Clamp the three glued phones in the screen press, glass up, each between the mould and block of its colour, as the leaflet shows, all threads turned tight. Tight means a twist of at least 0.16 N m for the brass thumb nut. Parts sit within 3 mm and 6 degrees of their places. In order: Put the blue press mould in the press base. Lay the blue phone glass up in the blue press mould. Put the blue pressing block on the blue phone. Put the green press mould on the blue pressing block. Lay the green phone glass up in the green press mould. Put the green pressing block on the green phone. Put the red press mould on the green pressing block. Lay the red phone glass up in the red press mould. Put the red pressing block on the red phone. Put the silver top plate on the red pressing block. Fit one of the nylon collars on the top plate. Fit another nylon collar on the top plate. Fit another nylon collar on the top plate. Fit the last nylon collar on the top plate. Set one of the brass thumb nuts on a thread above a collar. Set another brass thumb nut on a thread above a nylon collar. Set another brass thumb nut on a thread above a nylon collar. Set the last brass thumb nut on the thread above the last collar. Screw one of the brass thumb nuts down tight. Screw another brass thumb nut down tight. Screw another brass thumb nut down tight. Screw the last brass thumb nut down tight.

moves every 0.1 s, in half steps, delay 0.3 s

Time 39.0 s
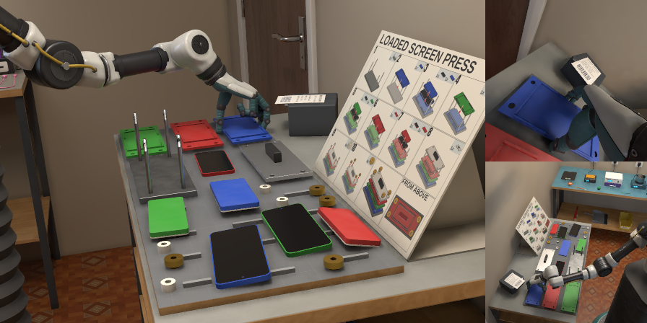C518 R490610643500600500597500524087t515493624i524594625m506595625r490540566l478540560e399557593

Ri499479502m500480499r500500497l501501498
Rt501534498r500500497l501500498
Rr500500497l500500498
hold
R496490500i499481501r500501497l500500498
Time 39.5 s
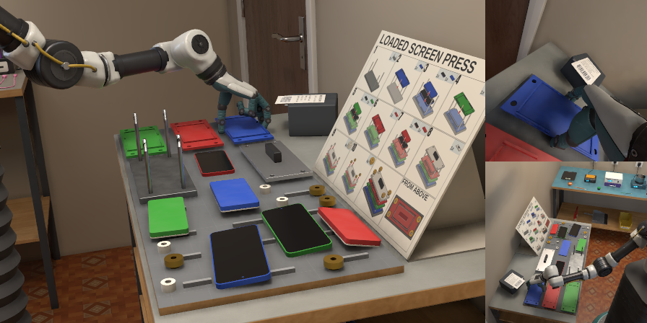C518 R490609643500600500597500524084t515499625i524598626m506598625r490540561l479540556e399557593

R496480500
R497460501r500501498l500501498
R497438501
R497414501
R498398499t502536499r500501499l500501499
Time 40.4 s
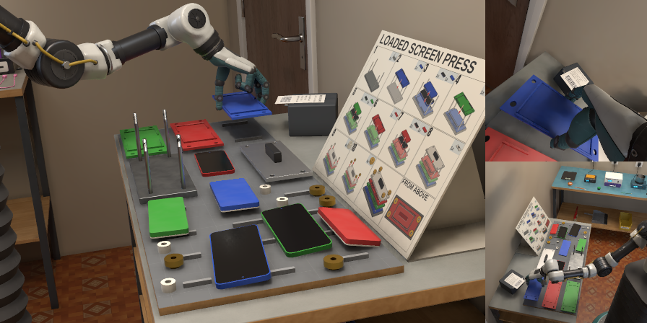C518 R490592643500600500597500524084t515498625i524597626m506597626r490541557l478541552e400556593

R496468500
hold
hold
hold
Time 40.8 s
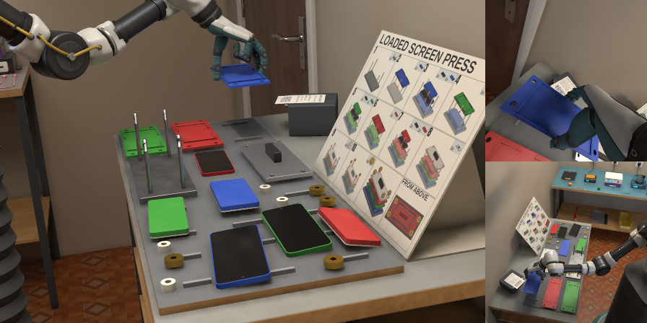C518 R490577643500600500597500524084t515498625i524597626m506597626r490542556l478542551e402553596

B498499500
B493497500
B486493500
B479489501
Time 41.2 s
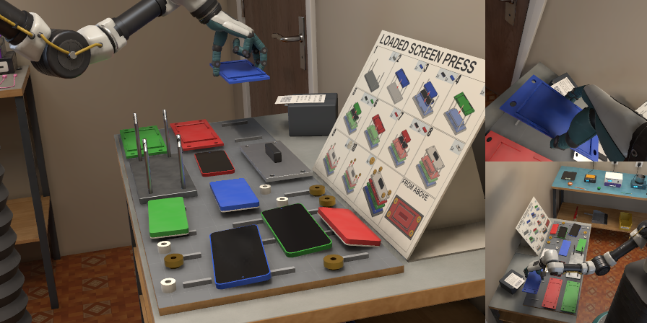C518 R490575643500600500597500524084t515498625i524597626m506597626r490542556l478542551e402552596

B472486501
B466483500
B461480500
B456477501
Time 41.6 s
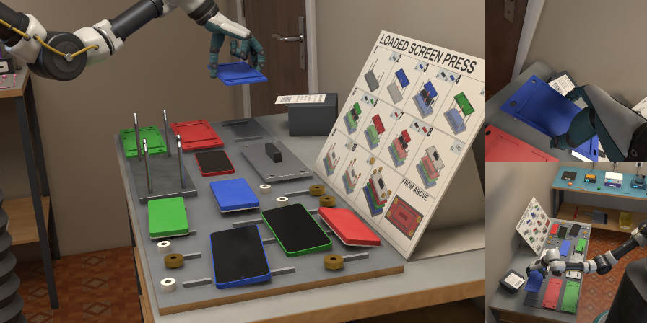C518 R488576638500600500597500524084t515498625i524597626m506597626r490542556l478542551e400553590

B453476501
B451475501
B450475501
B450475501
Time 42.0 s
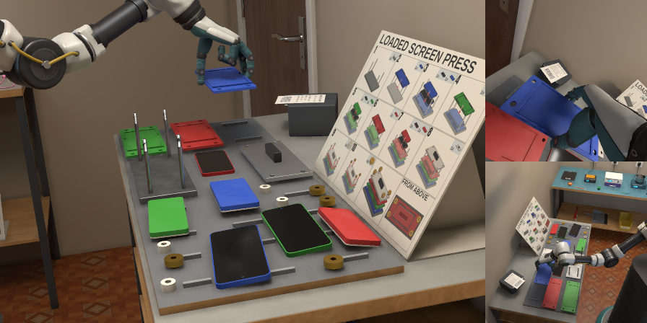C518 R482575620500600500597500524084t515498625i524597626m506597626r490542556l478542551e394553572

B451475501
B453476501
B456478501
B461480501
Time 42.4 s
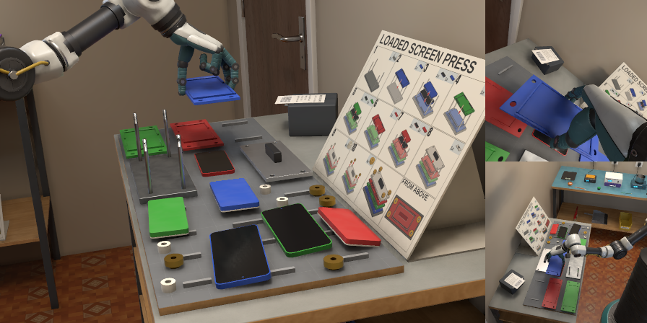C518 R473575598500600500597500524084t515498625i524597626m506597626r490542556l478542551e386553550

B467483500
B473486500
B479489500
B486493501
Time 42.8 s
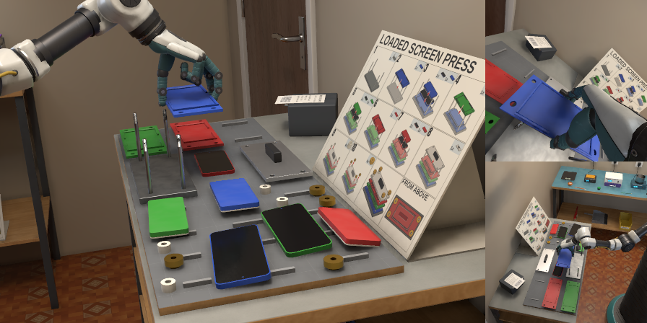C518 R466575578500600500597500525084t515498625i524597626m506597626r490542556l478542551e379552530

B493497500
hold
hold
hold
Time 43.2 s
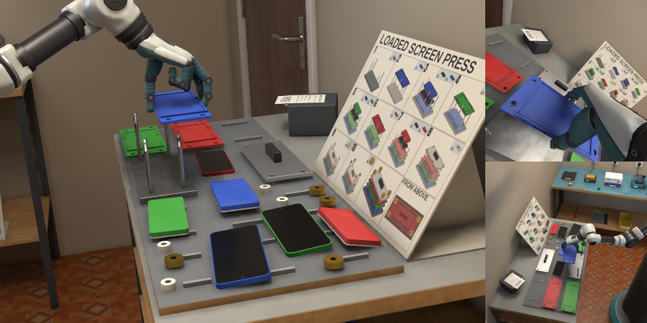C518 R462575567500600500597500525084t515498625i524597626m506597626r490542556l478542551e375552520

hold
hold
hold
hold
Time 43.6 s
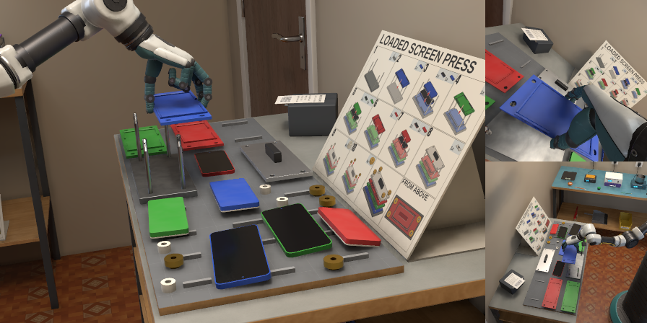C518 R462576568500600500597500525084t515498625i524597626m506597626r490542556l478542551e375552520

Rt503536499i498481502r499501499
hold
hold
R486496503
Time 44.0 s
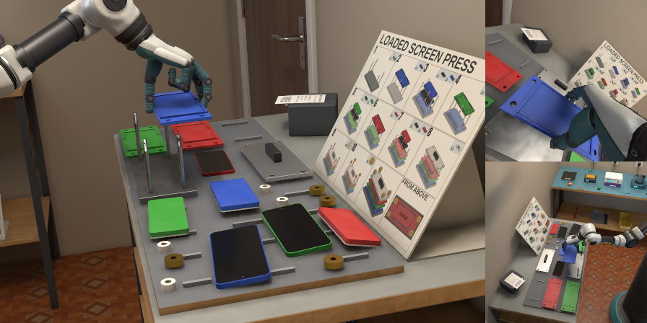C518 R462575567500600500597500525084t515498625i524597626m506597626r490542556l478542551e375553519

R476496506497500501500
R478504506
R485510505
R492510503t500536499m500483499
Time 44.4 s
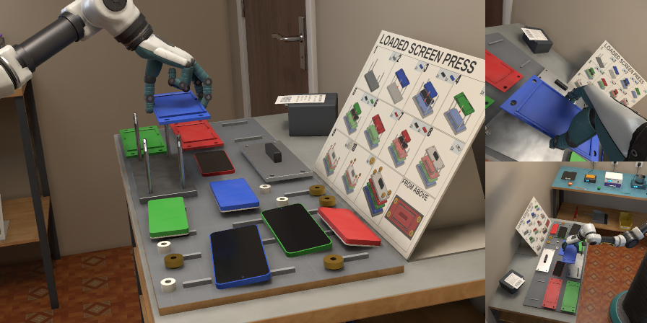C518 R462576568500600500597500525084t517498625i523597626m506596626r490543556l478542551e374553520

hold
hold
hold
hold
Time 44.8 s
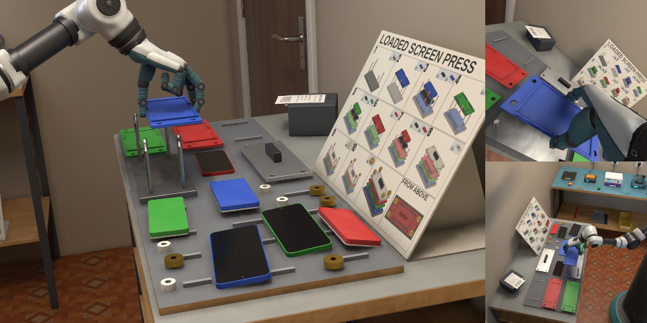C518 R458578569499600499597501525084t517498625i523597626m506596626r490543555l478542551e372554520

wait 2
R488496497
R476498495
R464502494
R459504494502502501500t500535499
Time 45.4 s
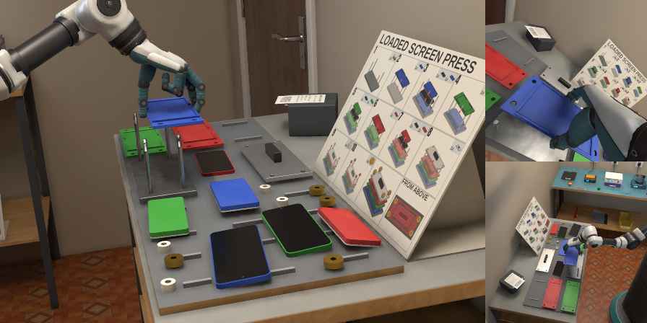C518 R459578569499600499597501525084t516498625i523597626m506597626r490543555l478542551e372554520

R469508496
R486512498
hold
hold
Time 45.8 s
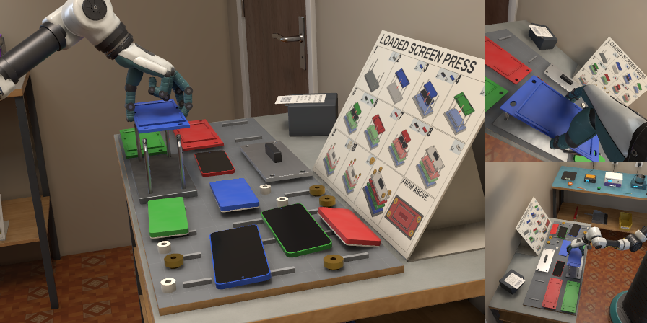C518 R452579568499600500597501524084t515497625i523597626m506597626r490543555l478542551e367558519

hold
hold
hold
R496496500
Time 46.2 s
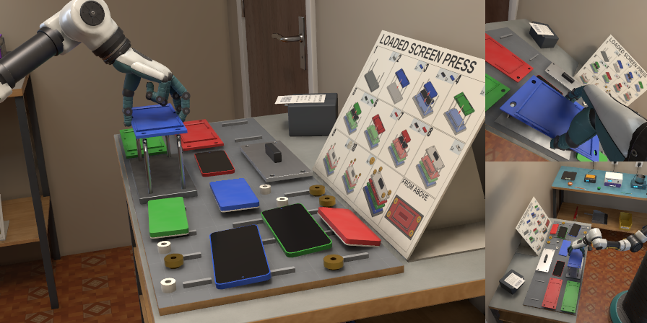C518 R451581567499600500597501524084t515498625i523597626m506597626r490543555l478542551e366560519

hold
R496500500
R497506501
R497510501
R496508499
R496502499
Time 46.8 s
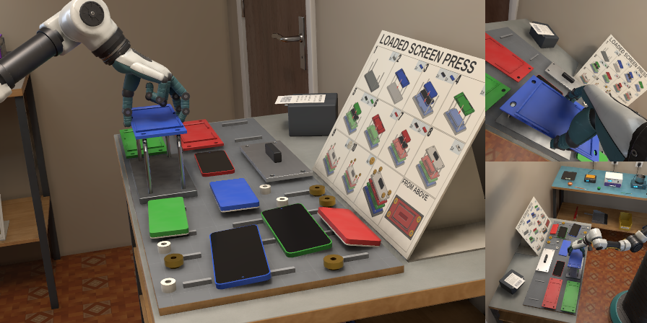C518 R451582567499600500597501524084t515498625i523597626m506597626r490543555l478542551e366560519

hold
hold
hold
hold
